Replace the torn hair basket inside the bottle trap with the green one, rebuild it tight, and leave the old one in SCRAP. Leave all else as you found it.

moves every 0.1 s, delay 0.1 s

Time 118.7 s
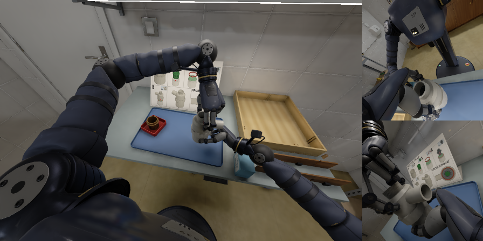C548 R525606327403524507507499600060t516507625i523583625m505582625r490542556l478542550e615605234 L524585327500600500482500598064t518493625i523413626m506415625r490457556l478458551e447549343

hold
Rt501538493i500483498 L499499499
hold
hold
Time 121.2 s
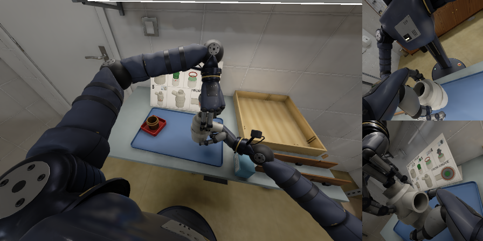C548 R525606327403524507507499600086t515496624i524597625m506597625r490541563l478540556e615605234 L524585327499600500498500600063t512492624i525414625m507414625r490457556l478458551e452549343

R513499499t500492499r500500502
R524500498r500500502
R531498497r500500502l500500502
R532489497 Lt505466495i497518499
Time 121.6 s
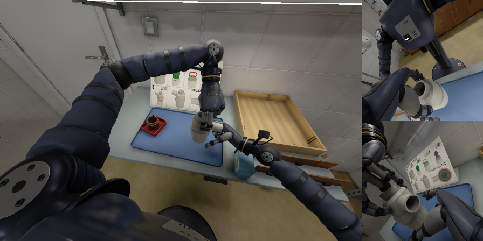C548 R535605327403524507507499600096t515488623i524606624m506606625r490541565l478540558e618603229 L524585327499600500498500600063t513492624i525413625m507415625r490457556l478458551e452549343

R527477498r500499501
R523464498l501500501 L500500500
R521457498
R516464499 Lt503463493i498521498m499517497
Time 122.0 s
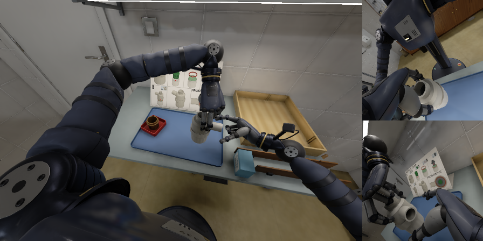C548 R545592326403524507507499600096t515488623i524606624m506606625r490540566l479540559e624597227 L524585327499600500498500600063t516492625i524413625m507415625r490457556l478458551e452549343

R510475499 Lt503462492
R505488499
hold
hold
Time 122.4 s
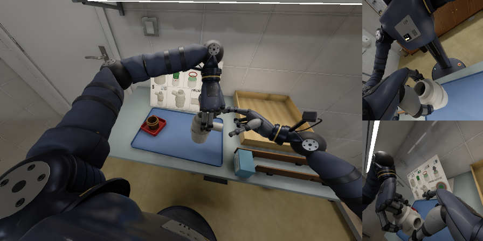C548 R548585325403524507507499600096t515488623i524606624m506606625r490540566l479540560e626593227 L524585327499600500498500600063t516492625i524413625m506415625r490457556l478458551e452549343

Lt502463493
L499499500t502465493i498520498m500516497
L495498502
L489498506500499500500e489497499
L479498512500498500500t502466494i498519498m500515497e480497498
L469499518500498500500t502467494e473501497
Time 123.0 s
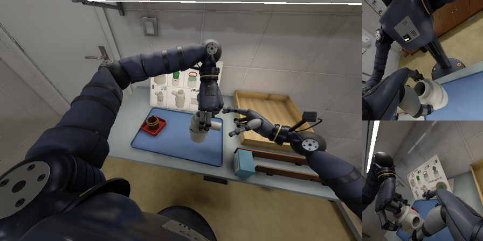C548 R548585325403524507507499600096t515488623i524606624m506606625r490540566l479540560e625594227 L521585329499600500497500600063t515492625i524413625m506415625r490457556l478458551e447549343

L459499523500498500500e464501494
L455501526500497500500
L460505523500497501500t501467494
L470511518500498501500
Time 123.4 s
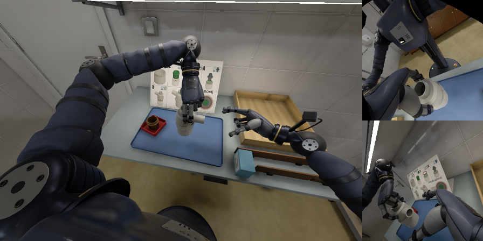C548 R548585325403524507507499600096t515488623i524606624m506606625r490540566l479540560e626593227 L504585339500600500493500600063t515492625i523413625m506415625r490457556l478458551e433550340

L483522511
L492530505
L497535501e494510498
R500500500 L499535500
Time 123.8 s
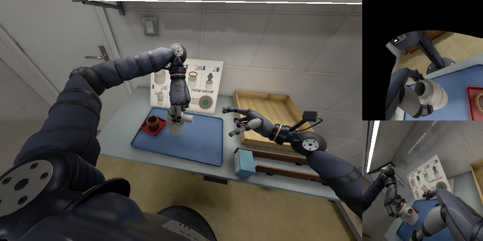C548 R548585325403524507507499600096t515488623i524606624m506606625r490540566l479540560e626593227 L497595343499600500492500600063t515492625i523413625m506415625r490457556l478458551e428555339

L500528499
L501519499
L501510500
L500504500t501475497i499514499m500511498
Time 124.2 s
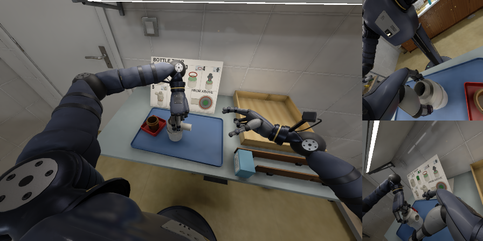C548 R548585325403524507507499600096t515488623i524606624m506606625r490540566l479540560e625594227 L498607343499600500492500600063t515492625i523413625m506415625r490457556l478458551e428559339

L500501500t500492500i500505500m500504500
Lt500501500i500499500m500499500
Lt500502500i500498500m500498500
Lt500503500i500497500m500497500
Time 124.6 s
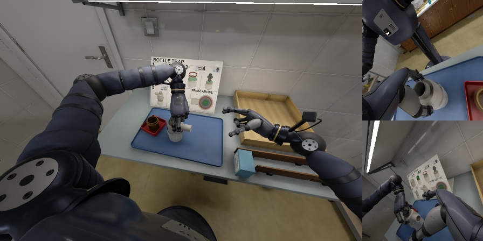C548 R548585325403524507507499600096t515488623i524606624m506606625r490540566l479540560e625594227 L498607343499600500492500600067t514494625i524411625m506413625r490457556l478458551e428559339

Lt500504500i500496500m500496500
Lt500511499i500488500m500488500r500502504l500501504
Lt501509500i500491500r500501503l500501503
Lt501506500i500496500m501494500r500502507l501502506
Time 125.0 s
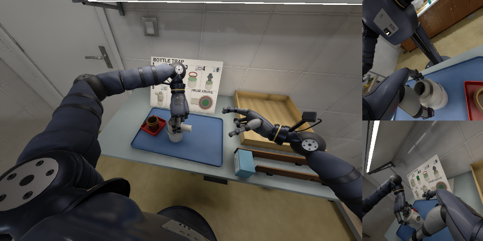C548 R548585325403524507507499600096t515488623i524606624m506606625r490540566l479540560e625594227 L498607343499600500492500600087t515503624i524400625m506403625r490459558l478459553e428559339

Li500502500r500501504l500500503
Lt500499500l500500503
Li500501500m500501500r500500502l500500502
Lr500500502
hold
Lr500500502l500500501
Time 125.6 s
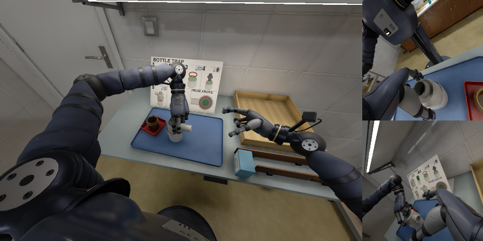C548 R548585325403524507507499600096t515488623i524606624m506606625r490540566l479540560e625594227 L498607343499600500492500600087t515504624i524403625m506402625r490460564l478460558e428559339

L500499499t500504500i500496500m500496500
L500492499t500508499i500494500m500491500r500500502
L500484500l501501501
L500473500i500496499
L500464500
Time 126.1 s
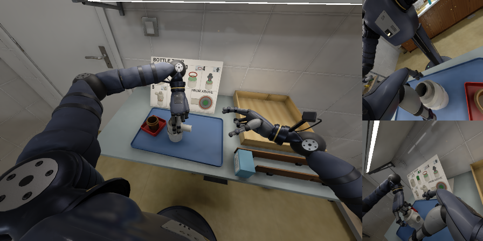C548 R548585325403524507507499600096t515488623i524606624m506606625r490540566l479540560e625594227 L497603343499600500492500600096t515511623i524396625m506394625r490460566l479461559e428557339

L500459500t500501500e501482500
L500460500e502480500
L500469500e502486500
L500479500
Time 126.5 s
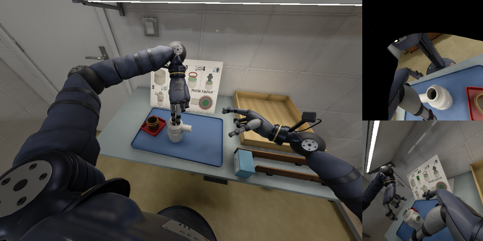C548 R548585325403524507507499600096t515488623i524606624m506606625r490540566l479540560e625594227 L497586343499600501492499600096t515512623i524396625m506394625r490460566l479461560e429549339

L500489500
hold
hold
hold
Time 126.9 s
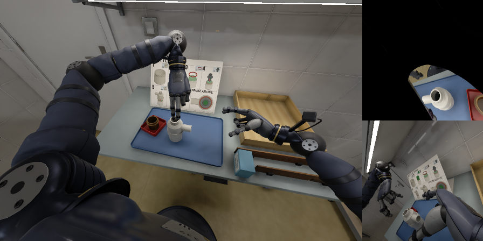C548 R548585325403524507507499600096t515488623i524606624m506606625r490540566l479540560e625594227 L497582343499600500492500600096t515512623i524396625m506394625r490460566l479461560e430549339

hold
hold
hold
hold
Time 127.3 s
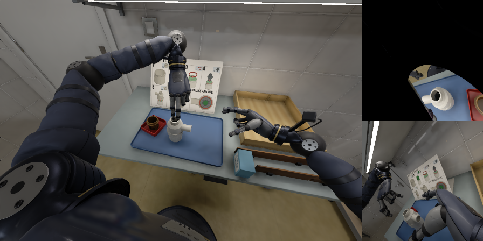C548 R548585325403524507507499600096t515488623i524606624m506606625r490540566l479540560e625594227 L497582343499600500492500600096t515512623i524396625m506394625r490460566l479461560e430549339

hold
hold
hold
hold
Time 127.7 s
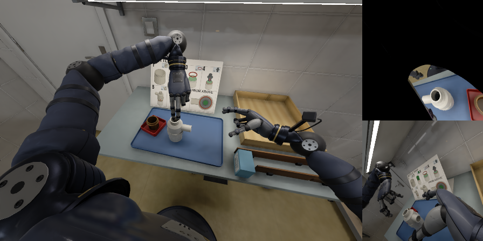C548 R548585325403524507507499600096t515488623i524606624m506606625r490540566l479540560e625594227 L497582343499600500492500600096t515512623i524396625m506394625r490460566l479461560e430549339

done
